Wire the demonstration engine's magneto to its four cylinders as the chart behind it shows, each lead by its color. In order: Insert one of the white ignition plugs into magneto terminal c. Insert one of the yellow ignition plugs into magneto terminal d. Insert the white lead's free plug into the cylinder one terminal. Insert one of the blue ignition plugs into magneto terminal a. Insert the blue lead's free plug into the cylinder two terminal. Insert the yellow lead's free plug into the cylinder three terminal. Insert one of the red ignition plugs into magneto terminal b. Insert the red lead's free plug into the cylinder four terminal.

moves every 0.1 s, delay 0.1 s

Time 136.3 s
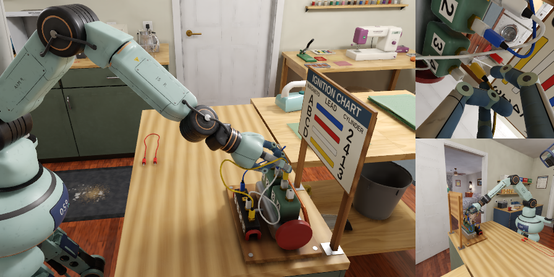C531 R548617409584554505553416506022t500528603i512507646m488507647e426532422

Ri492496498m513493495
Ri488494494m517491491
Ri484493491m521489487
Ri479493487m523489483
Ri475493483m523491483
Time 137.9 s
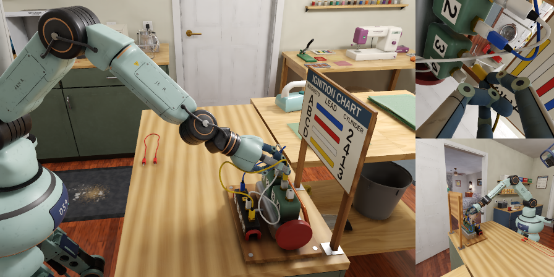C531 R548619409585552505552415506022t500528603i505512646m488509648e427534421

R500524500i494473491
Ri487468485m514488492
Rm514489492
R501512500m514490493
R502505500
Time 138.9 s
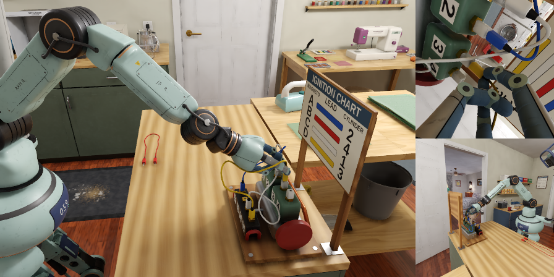C531 R549618409585553505552415506015t500528603i509500646m491502647e427534421

Ri486480486
Ri499492495m496503499
Ri513508499m487508499
hold
Ri512509498m486508498
Ri503505501m498502501
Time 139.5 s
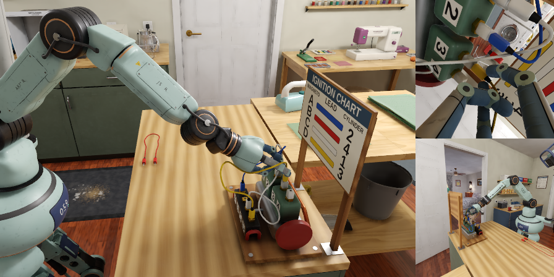C531 R548620409584554505553416506030t500528603i519506645m481508646e427534421

Ri497502502m504500501
Ri494500502
Ri494499501m505499501
hold
Rm501500500
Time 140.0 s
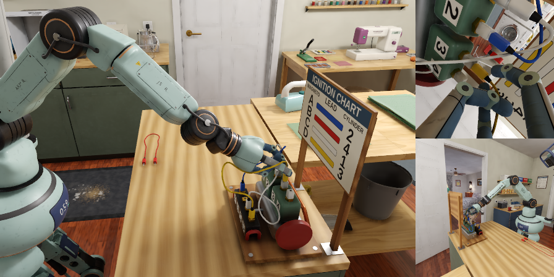C531 R548619409584554505553416506028t500528603i517509647m484509647e427534421

Ri499500500
hold
hold
R490496501500500501500
R479493502499499502500
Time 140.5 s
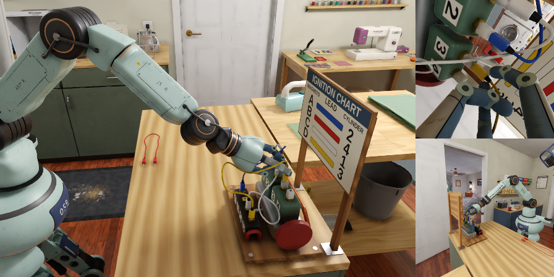C531 R548619409584554505554416506026t500528603i515509647m485508647e427534421

R469491508493497504500
R461493516487494506500
R454496527483491510500
R452501534480489512500
R453505538480489513500
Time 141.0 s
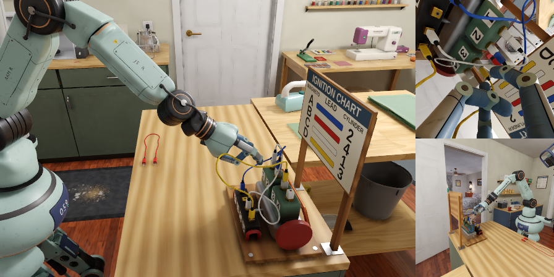C531 R528616417577564501561426528026t500528603i515509647m485509647e415522427

R454509541482489513500
R456512543484488513500
R456514544486488513500
R456516545487488513500
R457516545488488513500
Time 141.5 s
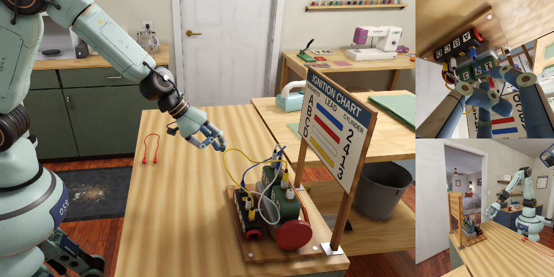C531 R501621441559580494564457564026t500528603i515509647m485509647e400512438

R458517546488489512500
R459518546489489512500
R460518545489488513500
R460518545489488514500
R461520545488488514500
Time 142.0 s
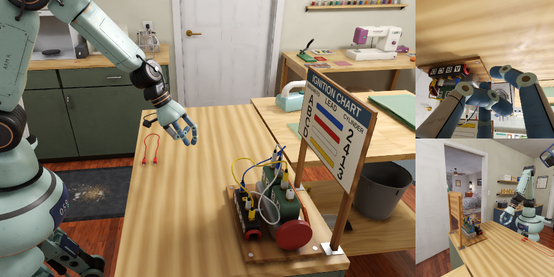C531 R479630465542589486555487583026t500528603i515509647m485509647e397512447

R462521546488488514500
R463522546487487514500
R463523545486486514500
R465524543485485515500
R468525539483485517500
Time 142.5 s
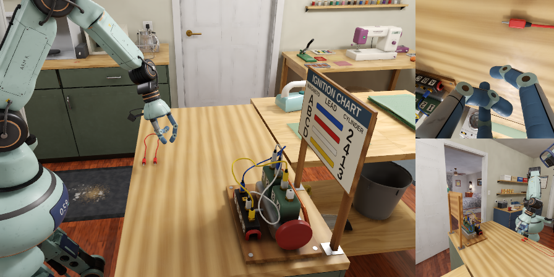C531 R460640486526592472534518592026t500528603i515509647m485509647e400517461

R473524532482484517500
R480522524483484517500
R487518515485486515500
R493514507487489512500
R497511502491493509500
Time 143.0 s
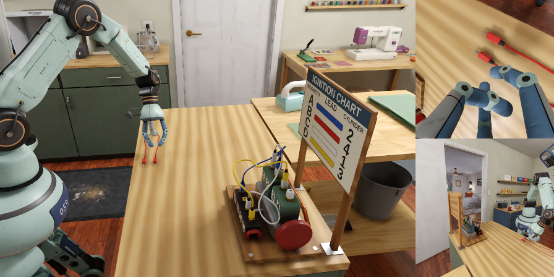C531 R448651499510585449498552586026t500528603i515509647m485509647e406533482

R499510498494496506500
R500506498497498503500
R500502499
hold
hold
R500504496500500499500
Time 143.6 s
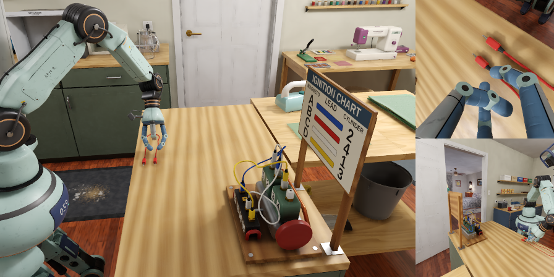C531 R447655498507582442489558581026t500528603i515509647m485509647e409539487

R501508491500501499500
R501510487
R502511485
R502510487
R501508491
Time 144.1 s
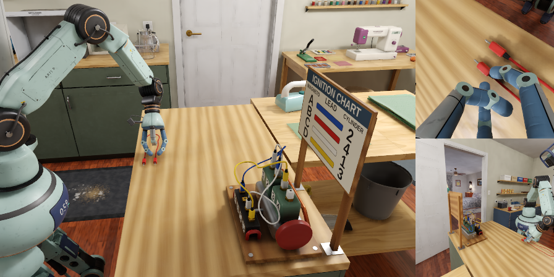C531 R448659493507581442490558581026t500528603i515509647m485509647e411539486

R500506494
R500504497
hold
hold
hold
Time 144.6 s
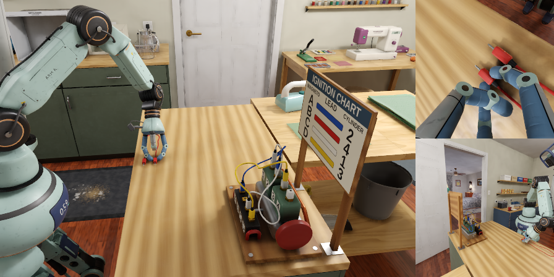C531 R448662490507582442490558581026t500528603i515509647m485509647e412540485

hold
hold
Ri483490492m517490492
Ri475486483m525486483
Ri475486481m525486481
Ri473491481m527491481
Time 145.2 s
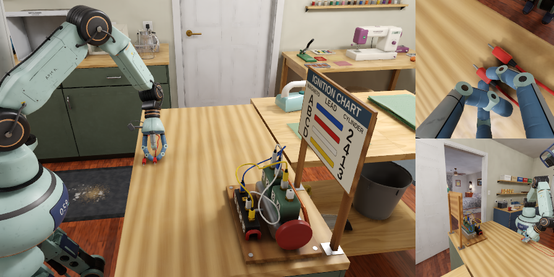C531 R448661490507582442490558581019t500528603i511500644m488500644e412540485

Ri474497484m526496484
Rm526498485
hold
hold
hold
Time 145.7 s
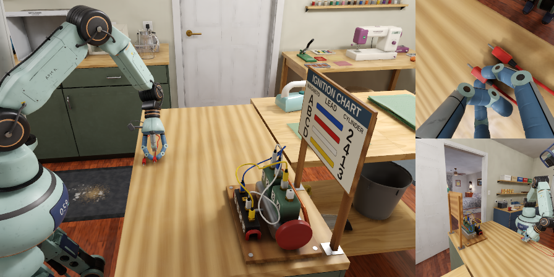C531 R448661490507582442490558581019t500528603i511497642m489497642e412540485

R500493500503502498500
R500484499507505495500
R501479496512508492500
R504477492515511490500
R509475485517514489500
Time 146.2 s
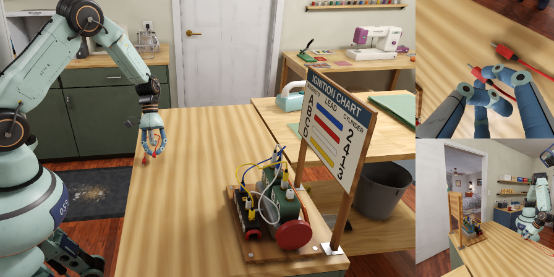C531 R449655490510588453502547588019t500528603i511497642m489497642e409533479

R514473477519516487500
R519475466520517486500
R524478457520517487500
R528482451518516487500
R529487449516516487500
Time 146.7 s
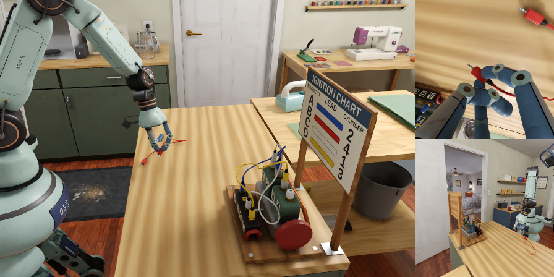C531 R459642473522596482538509592019t500528603i511497642m489497642e400516456

R530490447515516487500
R530491447514515487500
R531492447513514487500
R533493448512514486500
R536493450512515486500
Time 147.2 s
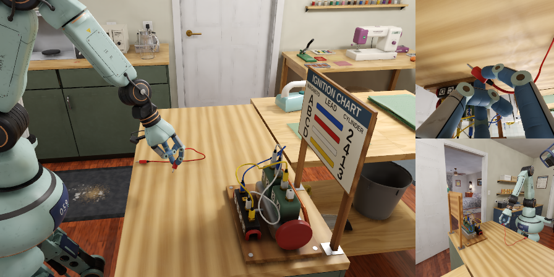C531 R478637443545589500561469573019t500528603i511497642m489497642e397511437

R538493452512515486500
R542493453513515485500
R545493456515515484500
R547496463517515483500
R548499472518514483500
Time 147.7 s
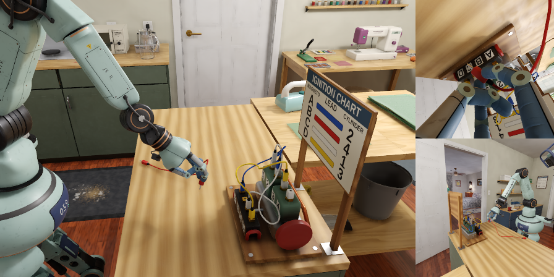C531 R500634420569572506564436541019t500528603i511497642m489497642e408517427

R545502485520513484500
R540505496520512486500
R535508502517509488500
R531510505512506491500
R523510505507503495500
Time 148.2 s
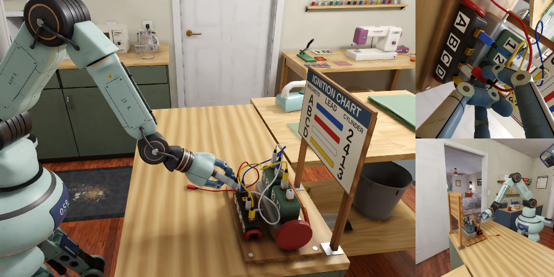C531 R520635416584553511552415507019t500528603i511497642m489497642e420527422

R514509504502501498500
R506506502
hold
hold
R500500501
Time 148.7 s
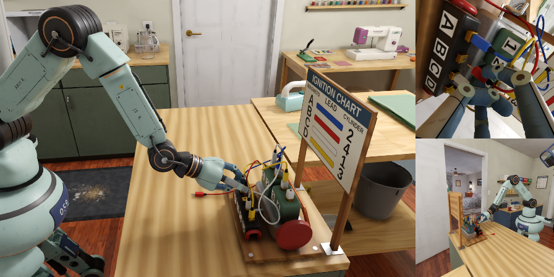C531 R525638417586550511550413503019t500528603i511497642m489497642e426533422

hold
hold
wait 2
R501503500
R501505501
R501506501
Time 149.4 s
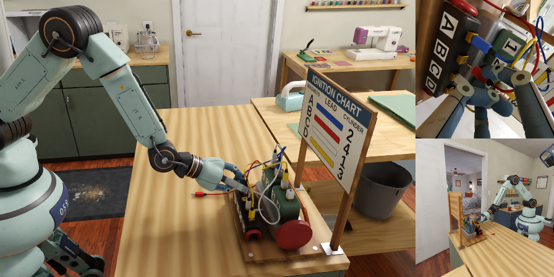C531 R526639417586550511550413503019t500528603i511497642m489497642e426533422

R500505500
R500506500
R500508500
R500510500
R499511500
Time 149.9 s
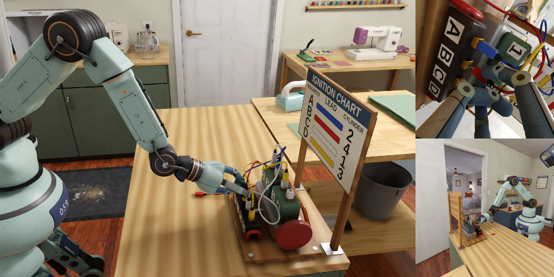C531 R526642417586549511549413503018t500528603i511498642m489499643e428535422

R499512500
R500513500
R500513499500496501500
R501513499500491501500
R503509498500488500500
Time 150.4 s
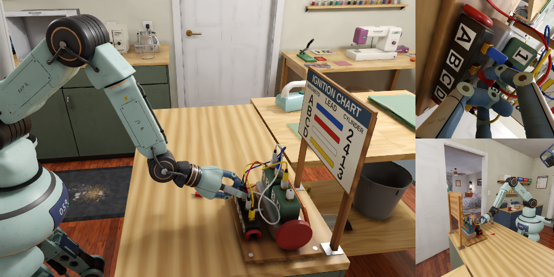C531 R525645417586549516548413507018t500528603i512501643m490503643e431539419

R502508498500487501500
R502508497500487501500m524490484
R502509498500489501500
R502509499500498502500m524490484
R502510501501508502500
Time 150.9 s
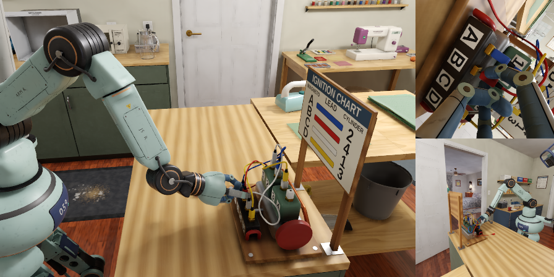C531 R525646417582548531546413515019t500528603i513501644m491505643e431541414

R501510502501513501500
R501510502500514501500
R501509502500515502500
R502509502500514502500
R503505502500509502500
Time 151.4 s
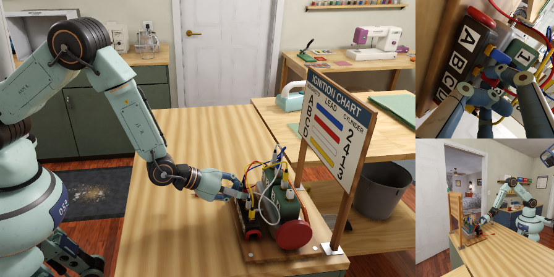C531 R524646417587548512548412503019t500528603i513501644m491507644e431539420

R504502501
R505500501
R504500500i473497484
R504500500i474499485m525491484
Rm525493484
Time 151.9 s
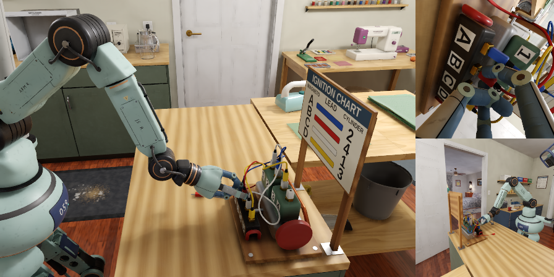C531 R525645417587549508549413501019t500528603i512497643m490503644e430538422

Ri474501485
hold
Ri494503496m507499495
Ri513508498m487507498
hold
Ri513508497m487507497
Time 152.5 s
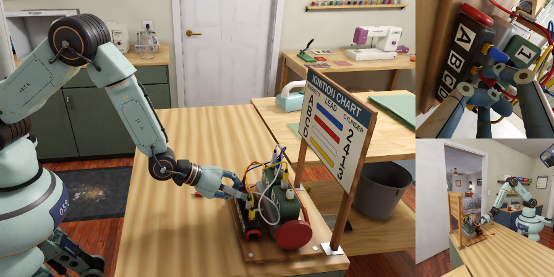C531 R525645417587549508550413501024t500528603i515498638m486507641e430538422

Ri516509500m484506498
Ri521511504m481507501
R502502501500501500500i525511508m481505505
Ri518505508m489499507
Ri511497506m500491505
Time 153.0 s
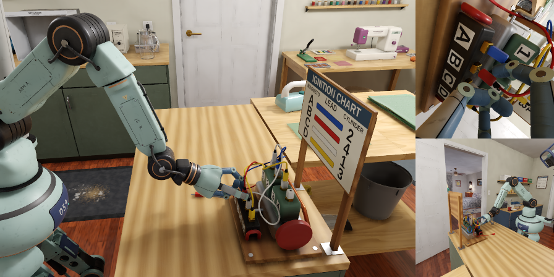C531 R524645417587549507549413500039t500528603i525509640m476513640e430537422

Ri505488504m508485503
Ri500482502m508484502
Ri497480500m508485501
Ri498481500m502493501
Ri503487499m496505501
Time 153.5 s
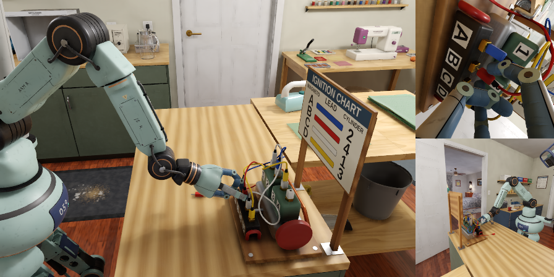C531 R525644417587549507549413500025t500528603i518498643m486497644e430537422

Ri510493498m492517498
R502505502i516498495m496522498
R502499503i516502496m496523496
R500492502i509514498m491517497
R498489502i506526502m491504501
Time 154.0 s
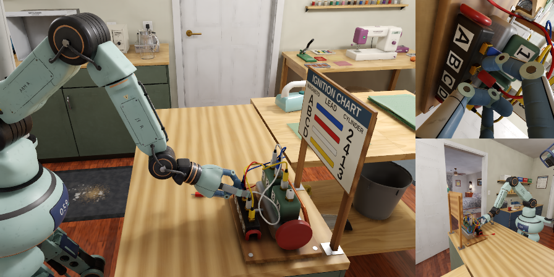C531 R524644417587549507550413500041t500528603i528493637m482522639e429536423

R498490502i505528506m496491504
Ri501527508m501487504
R500499500i492507506m504490503
Ri491498505m505495503
Ri493492503
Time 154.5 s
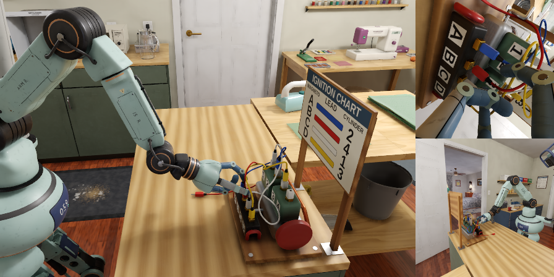C531 R524641418587549507549413501039t500528603i524518645m479511645e428534423

Ri495492501
Rm502500501
hold
Ri491495501m509496501
Ri485492498m515492498
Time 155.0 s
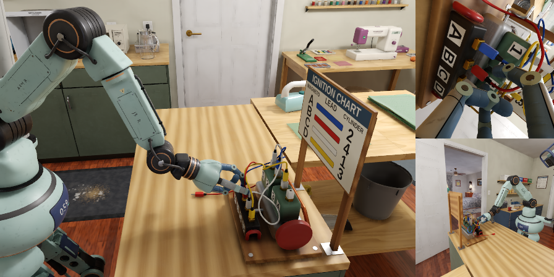C531 R524641418587549507549413501031t500528603i519510646m482510647e428534423

hold
Ri490495497m511493496
Ri486493493m515491492
hold
hold
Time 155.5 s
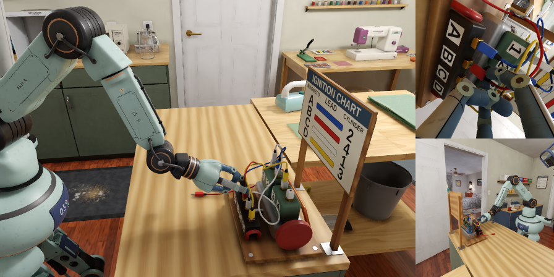C531 R524641418587549507549413501018t500528603i510504647m490505647e427534423

Ri487495494
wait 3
R500505499
R499509499
R499515499
R498519500
R498522500
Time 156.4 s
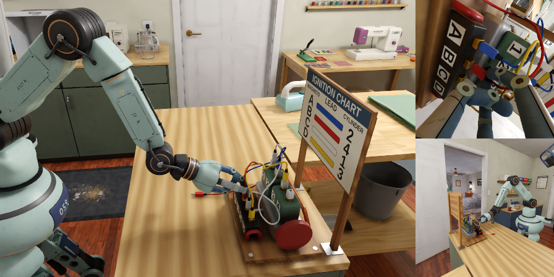C531 R524642418588548507548412501022t500528603i511510649m491509648e429536423

R499523500
R500521499
R501510500i485493493m515494493
R500505501i485496493m514496493
R501498501
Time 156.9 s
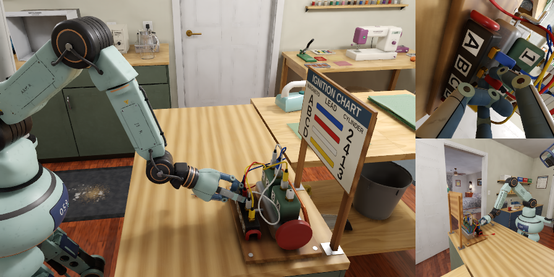C531 R523648417587548507549413500021t500528603i512509649m489504647e431539422

R502491501
R502487501
R501486501
R500490500
Ri487496494m514501495
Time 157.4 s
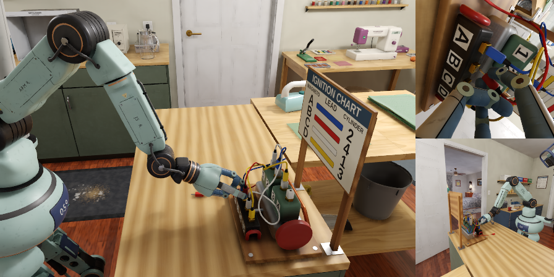C531 R524643418587549507549413501020t500528603i511509649m489499646e428535423

Ri487494494m513502495
Ri488493494m512503496
Rm512504496
Ri488493493
R499499500
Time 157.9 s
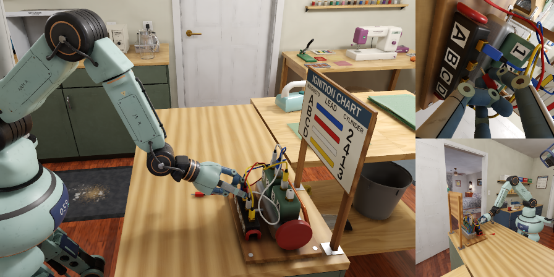C531 R524643417587549507549413501020t500528603i511509649m489498646e428535423

R492495499
R483491499499500502500
R474488503498502508500
R467488509496503515500
R465490514495503520500
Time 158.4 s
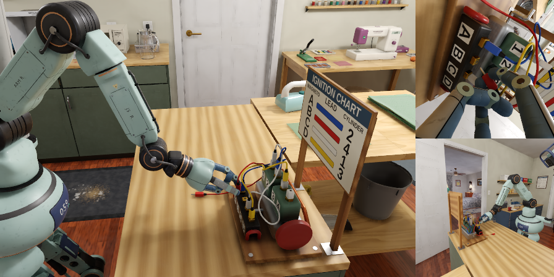C531 R517640418584554505554416501020t500528603i511508649m489498646e423529424

R464493517495503523500
R461496521496502526500
R460500525496500527500
R460504528496500528500
R461508531497500529500
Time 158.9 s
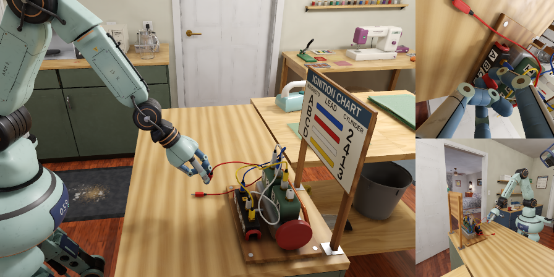C531 R493637428551586496586450506020t500528603i511508649m489498646e406516434

R462512532498500530500
R465515532499500529500
R469518531500500529500
R473520529500500530500
R478521526500499530500
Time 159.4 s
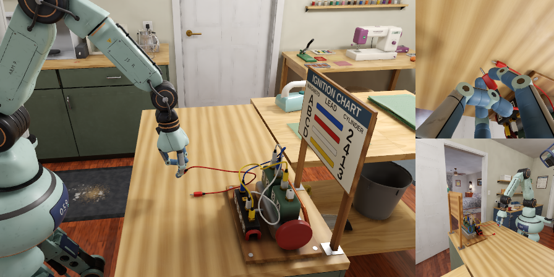C531 R473645444501600493600500506020t500528603i511508649m489498646e414522441

R482522523501499529500
R487522519501500528500
R491521515501501527500
R494519510501500523500
R496517506501500518500
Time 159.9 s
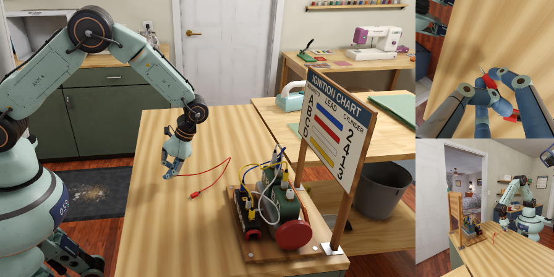C531 R464655454455589494589545507020t500528603i511508649m489498646e431539446

R498515504500500512500
R499511502500500506500
R500506501
R500502500
hold
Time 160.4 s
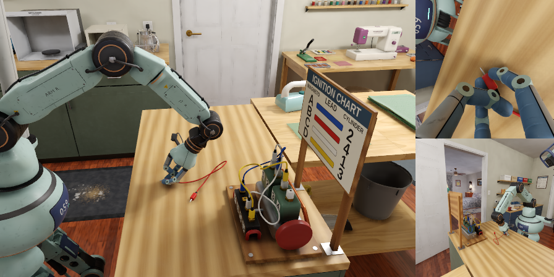C531 R463661456438579494578562507020t500528603i511508649m489498646e439552448

hold
Ri502501500m493504500
Ri504502500m487507500
Ri505503500m487508498
Rm489506499
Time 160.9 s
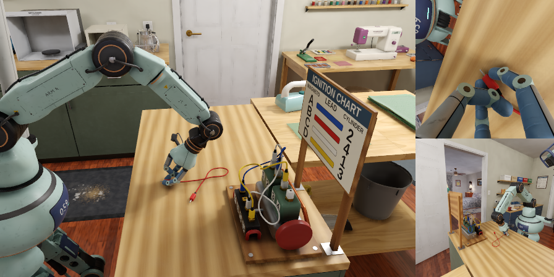C531 R463661456439579494578562507024t500528603i512509648m484501646e439552448

Ri502502501m500500501
Ri500501502m505497502
Ri499501502m507496501
Ri497500502
Ri497500502
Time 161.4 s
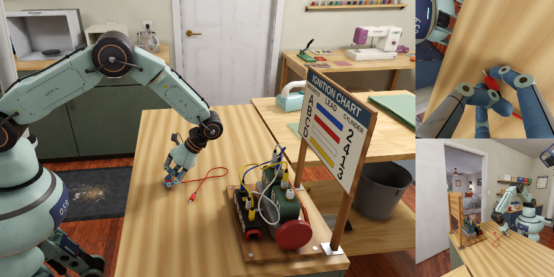C531 R463661456439579494578562507027t500528603i513509649m481503647e439552448

Ri497501501
Ri498502499
Ri500504498
Ri503506497
Ri506506497
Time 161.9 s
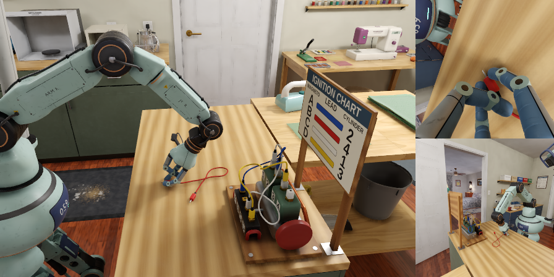C531 R463661456439579494578562507024t500528603i510509648m482502646e439552448

Ri507504498
R502496499500501500500i507501501
R506491498500504500500i504497504
R515487496500510499500i499496502m501502500
R523486494500515497500m502504500
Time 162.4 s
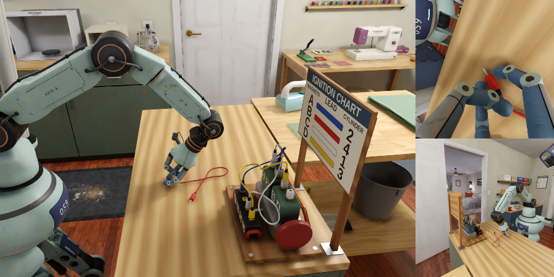C531 R464660456438579496578562505030t500528603i518512648m483502646e439551447

R524489493500515497500i497498498m502505500
R521493494500513498500
R513497496500508499500m501503500
hold
hold
